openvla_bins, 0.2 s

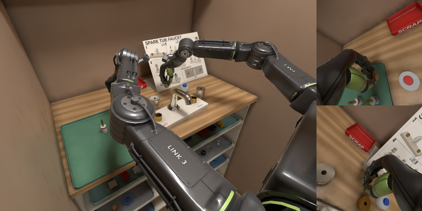R 46 -124 887, 2 83 56, -63 -42 65, 16, tips 15 32 124, 24 63 125, 6 63 124, -10 41 56, -22 42 51. L -165 -42 757, 3 83 56, 75 35 -56, 16, tips 15 -30 124, 24 -60 125, 6 -61 126, -10 -42 57, -22 -42 51. Base. Camera 505, -1 -82 -57

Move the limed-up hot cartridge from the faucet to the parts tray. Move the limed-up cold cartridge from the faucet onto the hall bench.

121 148 147 128 130 130 3 128 128 128 128 128 128 128 128 128 128 128 128 128 128 128 113 149 142 128 126 127 3 128 128 128 128 128 128 128 128 128 128 128 128 128 128 128 128 128 128
